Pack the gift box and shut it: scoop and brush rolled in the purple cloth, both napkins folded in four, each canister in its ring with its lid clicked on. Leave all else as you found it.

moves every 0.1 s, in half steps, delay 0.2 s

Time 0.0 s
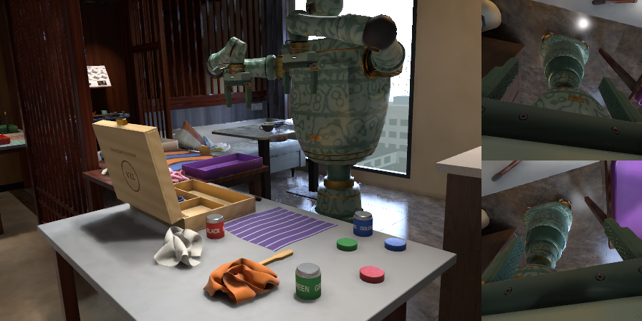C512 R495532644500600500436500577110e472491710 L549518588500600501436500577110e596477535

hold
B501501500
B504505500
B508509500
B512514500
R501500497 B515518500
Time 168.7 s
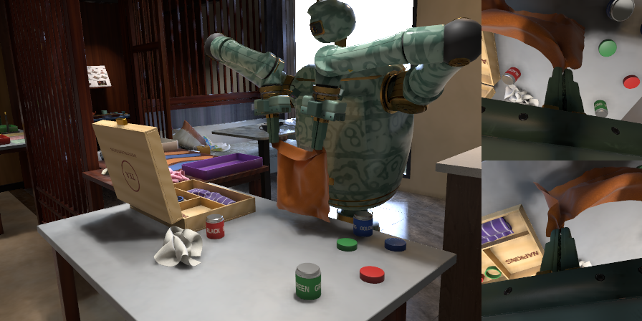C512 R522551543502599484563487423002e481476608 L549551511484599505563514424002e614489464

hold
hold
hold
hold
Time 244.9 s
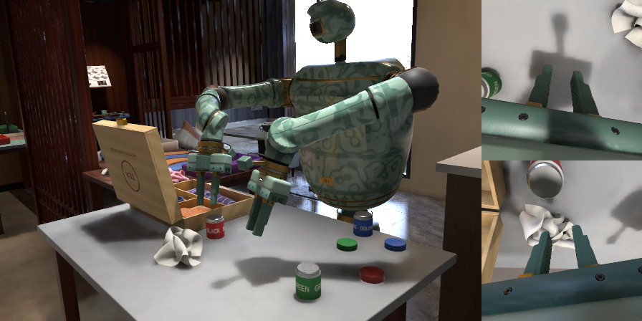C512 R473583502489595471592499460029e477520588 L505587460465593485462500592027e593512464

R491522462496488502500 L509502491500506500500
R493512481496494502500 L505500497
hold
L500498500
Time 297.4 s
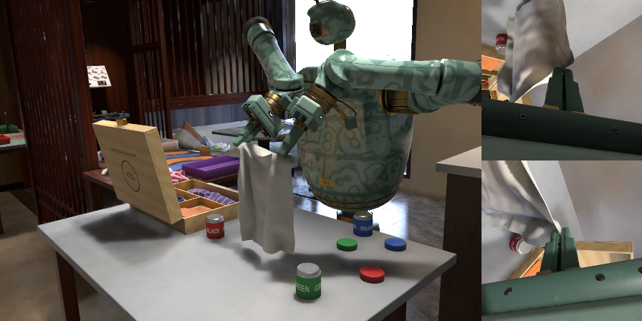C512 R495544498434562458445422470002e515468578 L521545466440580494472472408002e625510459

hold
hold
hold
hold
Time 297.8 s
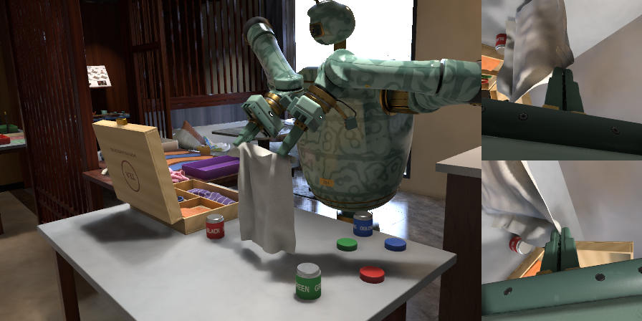C512 R495544498434562458445422470002e515468578 L521545466440580494472472408002e625510459

hold
hold
hold
hold
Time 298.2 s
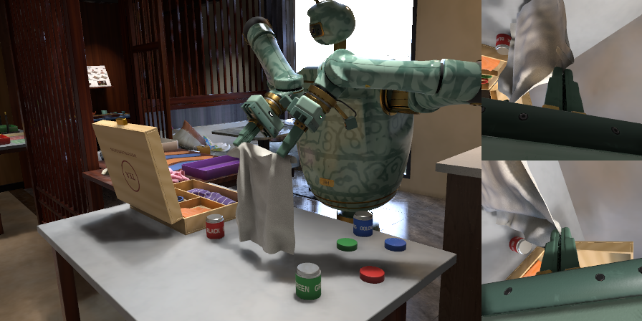C512 R495544498434562458445422470002e515468578 L521545466440580494472472408002e625510459

R491498495 L491498495497500499500
R477498489 L479498488
R463500482 L464500479
R458502480 L459502477
R469516490497500499500 L471516489
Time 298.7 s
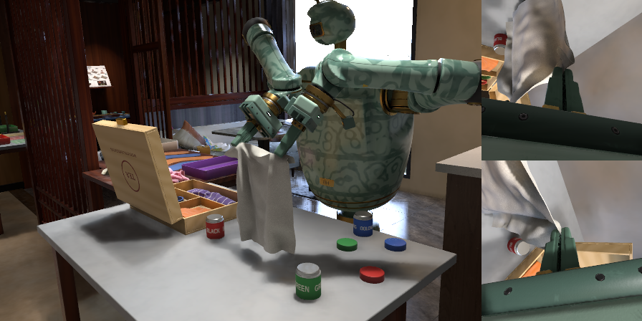C512 R493544497434563458445422470002e514469578 L519545465441580493472472408002e622510459

R488530508 L491530504
R513532523 L514532520500500500500
R529526533502500499500 L531528529502502499500
R537524536 L538526535501502497500
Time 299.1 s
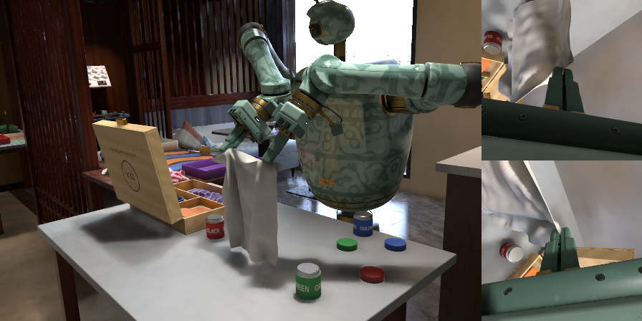C512 R486547494435563458444422471002e510472577 L513548462441580493472472408002e617511459

R537526536501502497500 L538526535501502497500
R537528536499504494500 L538528533503502496500
R538530533498504492500 L538530533
R538530533498506492500 L538530533503500496500e525504502
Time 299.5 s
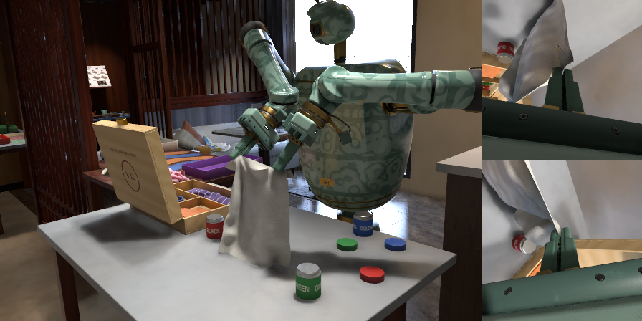C512 R493554502435563458444423471002e512471577 L520555469442581494471472408002e623514458

R535530532501506493500 L537532531503500496500
R534532530501504493500 L536532530503502496500
R534536530500504491500 L535536528503502496500
R533538529500504491500e492520488 L533538529503502496500
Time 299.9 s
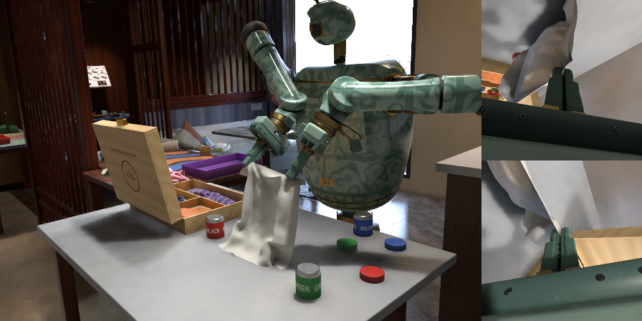C512 R500560508437566459439426474002e513472576 L527560475443582496470474408002e628516459

R531538528500506491500e483526488 L532538527503502496500
R531540528500506491500e479532488 L531540528503502496500
R531540528502504490500e485530487 L532540525503502496500
R531540528503504492500e493526486 L532542525503502496500
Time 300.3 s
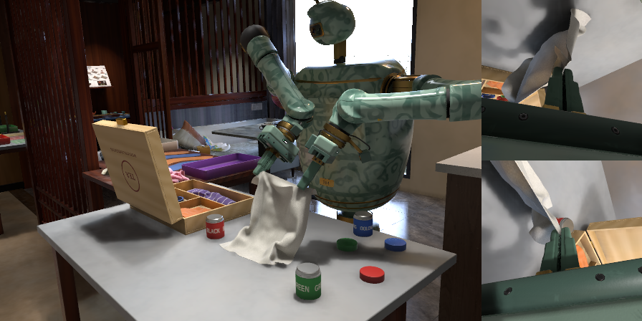C512 R508569515440571462433430476002e512475573 L535569482445584499468477408002e633519459

R530540526503504492500e495526485 L532540525503502496500
R530542526504506489500e489534485 L532542525502502495500
R529542524503506488500e477542489 L529542524502502495500
R528542522503506488500e477546489 L529544524503502496500
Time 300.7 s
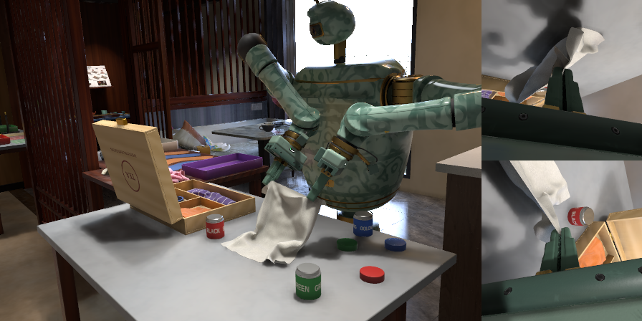C512 R515578520444575465428435477002e510481570 L542578487447585501466480408002e637522460

R526544523503508488500e488538488 L528544522503502496500
R529544524505508487500e492536488 L530544521503502496500
R529544524505508487500 L528544522505502496500
R528544522505508487500 L528544522504502494500
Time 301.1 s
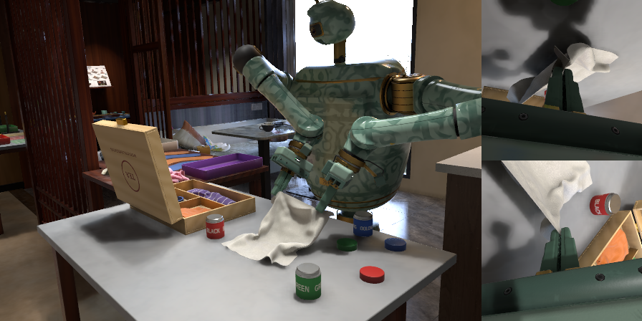C512 R520586525449580469422441479002e506490567 L547587492449586503465482408002e639525461

R526544523504508485500 L529546524504502494500
R526544523503510483500 L529546524504502494500
R526542523503510483500 L528544522506504493500
R522534518502510486500 L524534518506504493500
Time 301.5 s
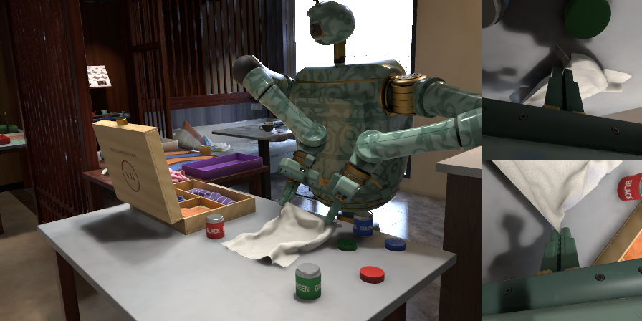C512 R526596529455585474415450482002e505498565 L553596496452588506463486408002e641529462

R518524514501508488500 L518524514
R511514508 L510512507501502497500
L504504503
hold
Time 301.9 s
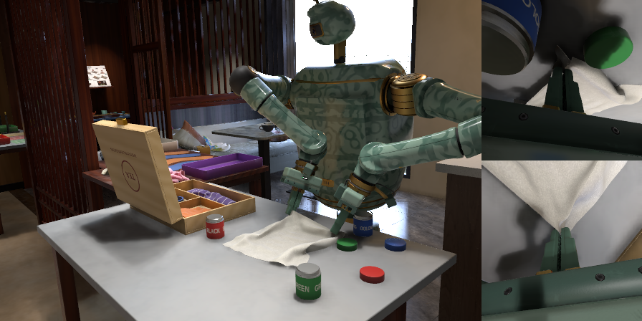C512 R532605534463591479409461488002e502505565 L558605501457589511460491409002e641532462

hold
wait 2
R498496501499500498510 L500496500500500500510
R498494501498500496516 L500492500502500499516
R498492501498500496500 L498488501
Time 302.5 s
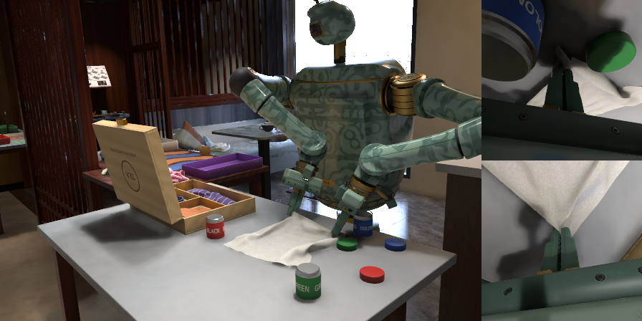C512 R532605534464591479409461488002e502506564 L559606501457590511459492409002e641532462

R498488501497504495507 L498486501502500499507
R493486499496514491500 L496484497503502496500
R488484499491524486503 L492482493502504495503
R486482498490530483500 L489482492500504496500e489484494
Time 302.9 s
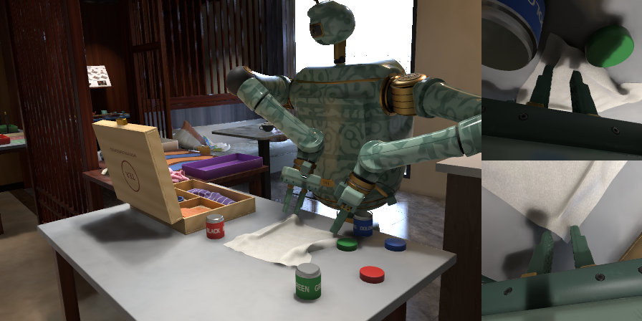C512 R531603534467592479407465491025e500505566 L559604501458590513459494409025e642531462

R486484498490530483503 L491482491501504497503
R486484498490532483500 L493484490501504497500
R488486497491532485503 L493486490500504496503
R488488497491532485500e464516532 L491486491500506496500
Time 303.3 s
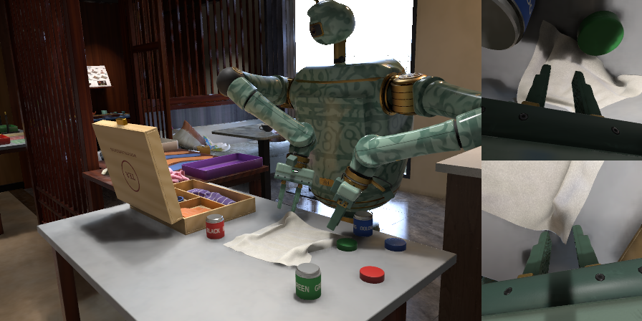C512 R528600534474594478404477514031e492505572 L557600499461591515456496410031e640528461

R487490495491532485500 L491488491
R487492495492532484500 L491492491499504498500
R487494495493532486503 L491494491499504498503
R489494494493534486500 L491496491499504498500
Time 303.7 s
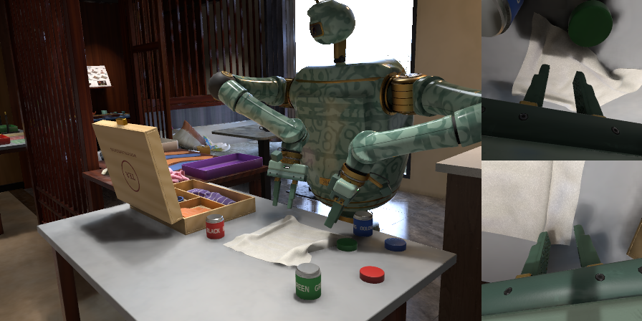C512 R525597533480595477408490538034e485508579 L555597497464592516453497412034e638526461

R489496494495534485500 L491496491499504498500
R489498494495534485500 L492498493500504496500
R488500493495532485504 L491498491500504496503
R488500493495532485500 L491500491
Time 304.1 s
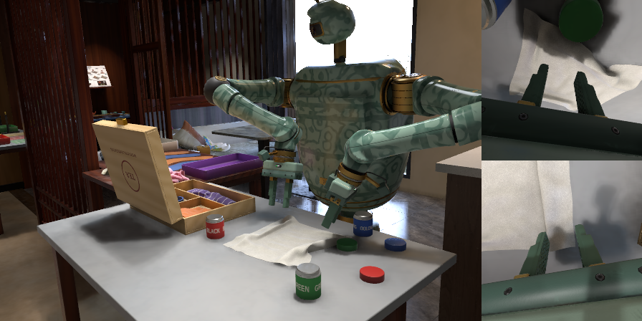C512 R523597532485596478418500558037e480512584 L553597495466592517450498413037e636526460

R488498493495534485500 L492500493499504498500
R489498494495534485500 L494498492499504498500
R489500494495534485500 L494498492499504498503
R489500492497534484500 L492500493499504498500
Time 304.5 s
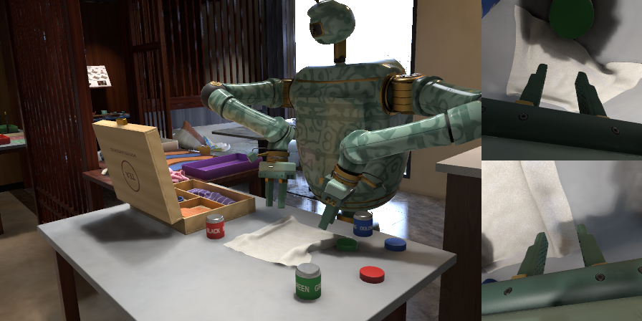C512 R520597530491597478439512578041e477516588 L551597493469593518448499415040e634525460

R489500490498532486503 L490500493499504498500
R489500492498532486500 L490500493499504498500
R489500492500534485500 L492500493498502496500
R489502492500534485500 L492502493498502496500
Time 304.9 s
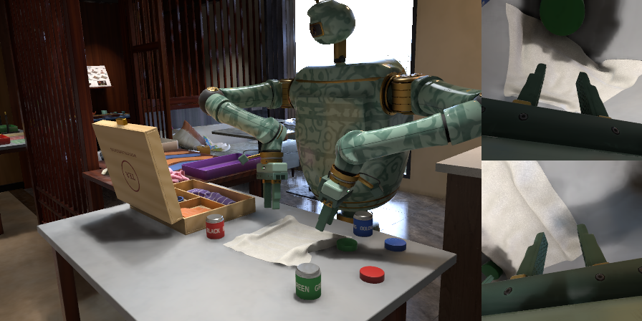C512 R518597528496597477462520590044e475521592 L549597491471594519445499416043e631525459

R489502492500534487500 L493502494499504498500
R491502491502534486500 L493502494499506498500
R493502490502534486500 L493502494
R492502488502534486500 L491504495498504496500
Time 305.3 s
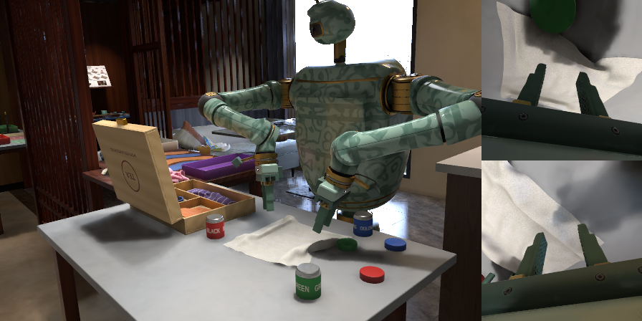C512 R515597526501597478485522596044e474525595 L548597490473594519443500418043e628525459

R490502489502534486500 L492502497496504497500
R493502490502534486500 L492502497497504499500
R493504490502532486500 L492502497499504498500
R492504488504534485500 L493504494498504496500
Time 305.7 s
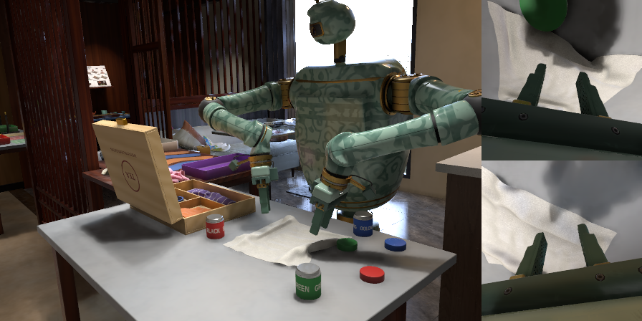C512 R513598524506598479516520597044e474529596 L546598489476595518440500420043e625525459

R492506488504534485500 L491504495498504496500
R493506486505534487500 L492506497497506499500
R495508485507534486500e506526495 L490508498497506499500
R498514481507532486500 L490514498496506497500e473496499
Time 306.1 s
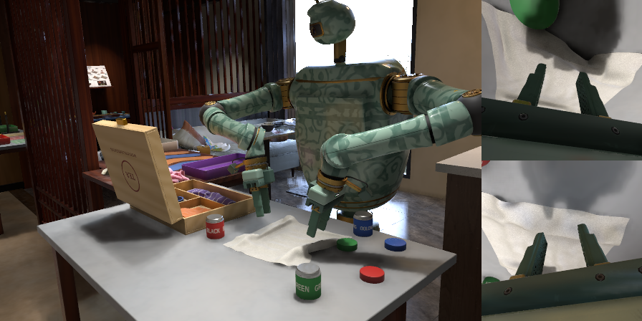C512 R512600521512597480542514590044e474533596 L544599488478596518438501422043e622525459

R499520478509530487500 L489518501496508495500e471498500
R500516480508526489500 L489514501496506497500
R502512486506518493500 L494512501499504498500
R501506493503510496500 L497506499499502498500
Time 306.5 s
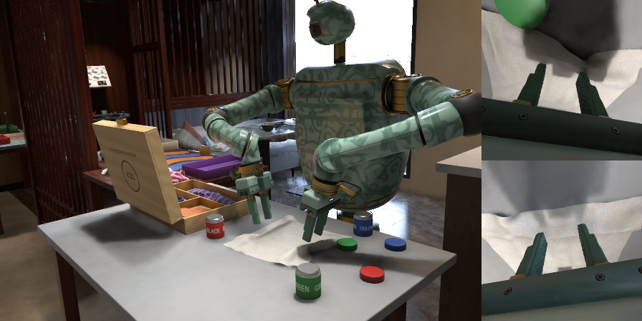C512 R511603517517597483563503578044e476538594 L541603487481597517434500425043e617525458

hold
hold
hold
R500506500 L501506502498502501500
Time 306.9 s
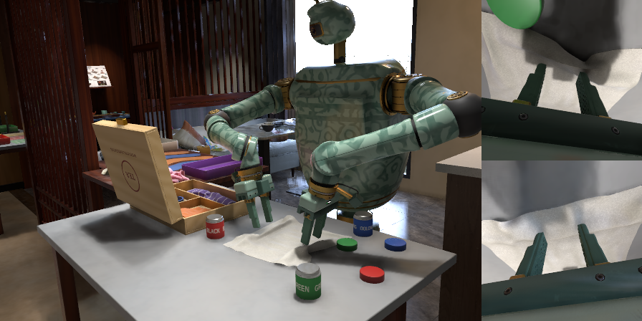C512 R511604515518597483568500573044e478540592 L541604487483597517433501426043e615526459

R498514501 L500512500
R496518502 L502516499
R496516502 L502516499
R498510501 L503510501
hold
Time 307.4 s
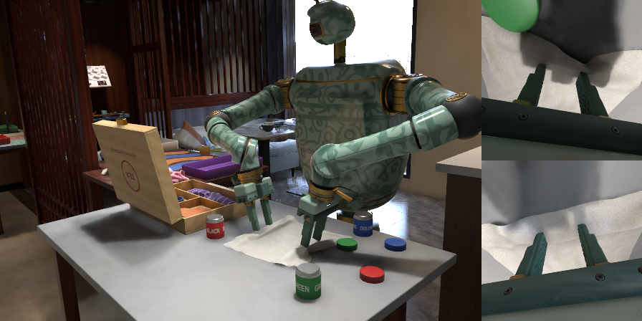C512 R510607515518597483568500574044e478541592 L541606487482597516432500427043e615527459

hold
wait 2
L500500500
R502502499 L498502501
R502506499 L499504503
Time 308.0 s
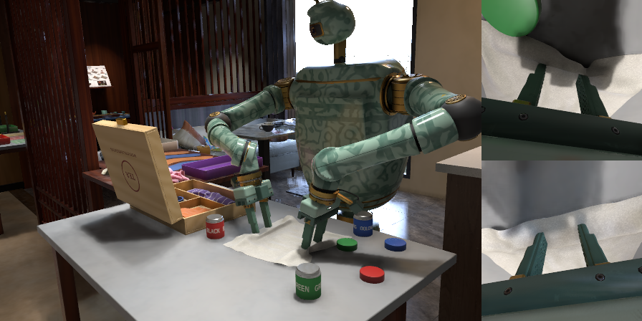C512 R510608515518597483568500574044e478542592 L541608487482597516432500427043e615527459

R502506499 L501506502
R500504500 L501504502
hold
hold
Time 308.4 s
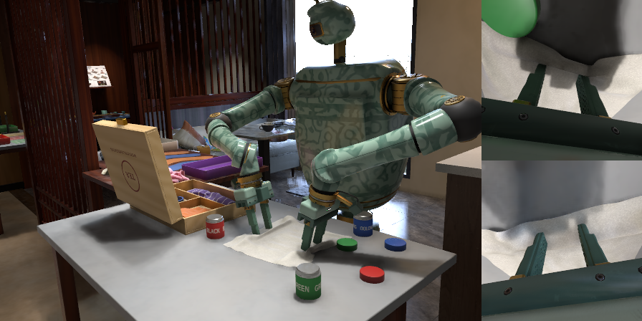C512 R510609515518597483568500574044e479542592 L541609487482597516432500427043e614528459

hold
R503500501499500503500 L500500500499500503500
R502502499497500504500 L500502500497500504500
R502504499497500504500 L501504502
R500506500 L499506503498500501500
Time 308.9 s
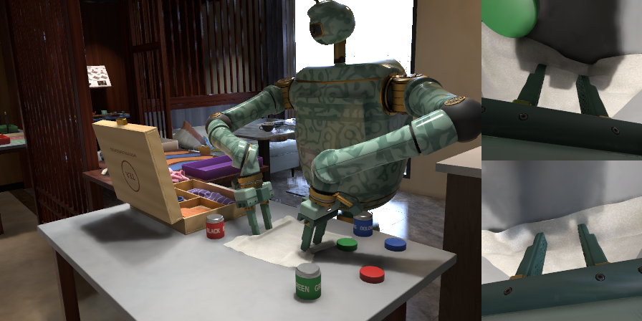C512 R511610515517597483568501574044e479543592 L541609487481597516432499427043e614528459

R500508500500500500493 L498506501498500501495
L500506500
R500506500
hold
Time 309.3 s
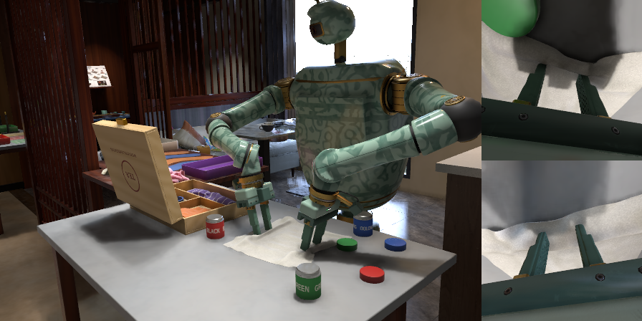C512 R511610515517597482568502574037e479543592 L540609488481597515432497427038e614528459

R500506500498500501496 L500506500500500500495
hold
L499506498
hold
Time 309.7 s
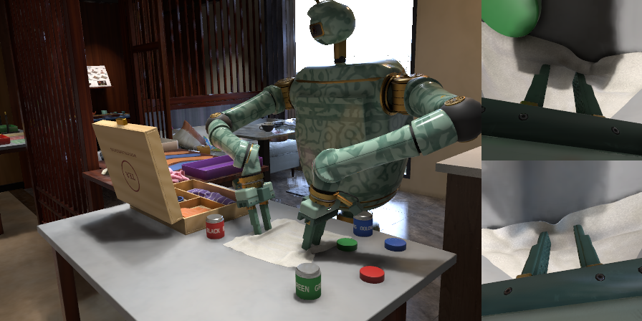C512 R511610515517597482568502574033e479543592 L541609488481597515432498427033e614528459

R499506498500500500495 L499506498498500501495
hold
hold
hold
R500506500499500503494 L499504498501500502495
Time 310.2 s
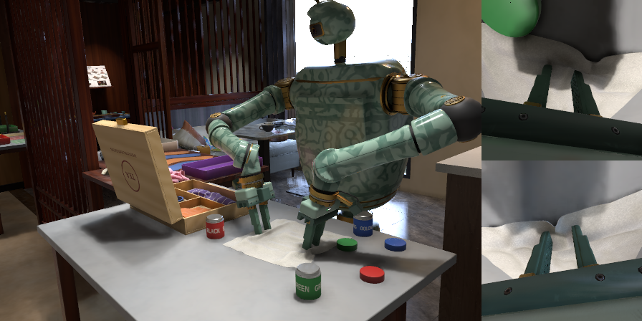C512 R511610515517597482568502574028e479543592 L541609488481597515432498427028e614528459

hold
R500506500500500500500 L499506498
hold
R499508498500500500496 L501506497497500499495
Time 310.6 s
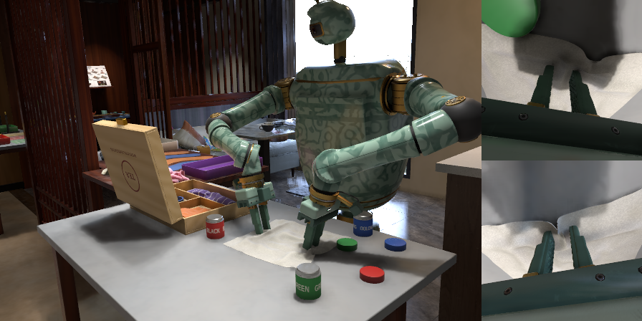C512 R511610515516597482568503574022e479543592 L540609488480597515432498427023e615528459

hold
R498506501 L500506500500500500500
hold
R500506500500500500494 L499506498500500500495
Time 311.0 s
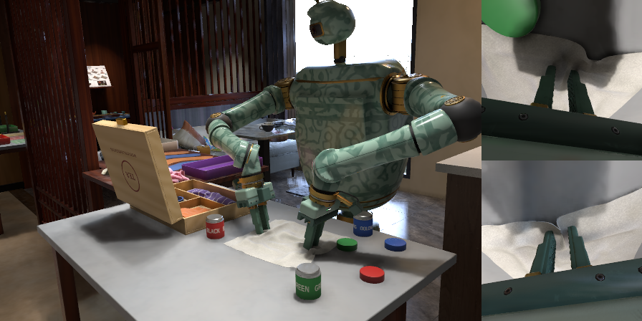C512 R511610515517597482568502574019e479543592 L540609488481597515432498427018e614528459

hold
hold
R499508498
R500508500498500501497 L500506500498500501496
R500506500498500501505
